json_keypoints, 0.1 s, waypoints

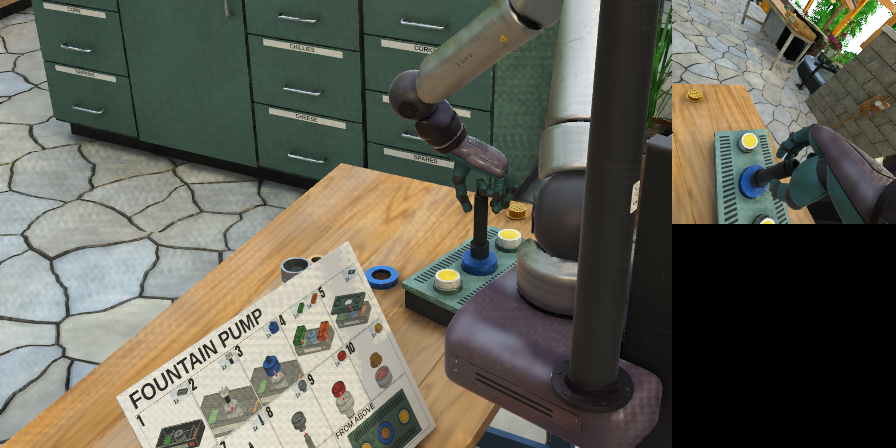R 382 -247 175, 0 0 -100, -69 -72 0, 30, tips 15 24 124, 24 69 125, 6 69 125, -10 40 65, -21 39 59. Base. Camera -495 982 1017, 61 -61 -50, -73 -68 -4
{"arm": {"points": [381.6, -247.7, 294.7, 399.0, -229.2, 174.7, 364.3, -265.4, 174.6], "thumb": [15.2, 24.2, 124.1], "index": [24.0, 69.4, 125.4], "middle": [6.4, 69.3, 125.4], "ring": [-10.0, 40.3, 65.4], "little": [-21.4, 38.6, 58.8]}, "base": [0.0, 0.0, 0.000]}

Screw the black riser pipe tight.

{"arm": {"points": [382.2, -246.4, 295.3, 381.5, -220.8, 175.3, 382.5, -271.9, 175.3], "thumb": [14.4, 23.4, 124.2], "index": [23.7, 69.8, 125.4], "ring": [-10.0, 40.4, 65.8], "little": [-20.4, 38.7, 57.9]}, "base": [0.0, -0.1, 0.000]}
